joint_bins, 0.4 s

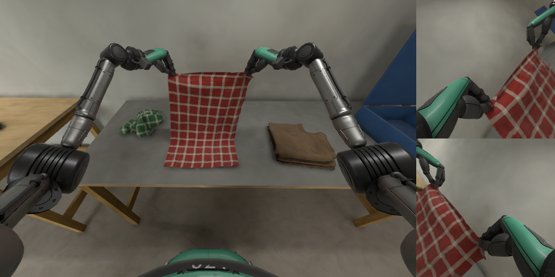R joints 62 27 -26 69 70 -50 -26, 718 -170 360, 47 34 -82, 67 47 58, 0, tips 20 45 124, 22 54 127, 5 42 122, -12 47 122, -28 49 109. L joints 61 24 -23 70 64 -52 -24, 718 153 358, 46 -33 -82, -68 47 -57, 0, tips 13 -45 124, 21 -48 125, 4 -49 126, -12 -47 122, -28 -49 110. Torso joints 319. Base. Head 0 42. Camera 108 0 577, 70 0 -71, 0 -100 0

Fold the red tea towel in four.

128 128 128 128 128 128 128 0 128 128 128 128 128 128 128 128 128 128 128 128 128 128 128 128 128 128 128 128 128 128 1 128 128 128 128 128 128 128 128 128 128 128 128 128 128 128 128 128 128 128 128 128
